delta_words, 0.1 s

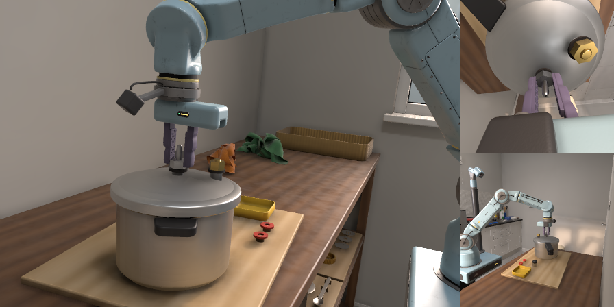R -78 144 621, -1 100 0, 93 1 -38, 22. Camera 335, 2 21 98, 100 -8 0

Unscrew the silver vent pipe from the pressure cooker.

R left 1 near 4 tipaway 1 ccw 28 close 22
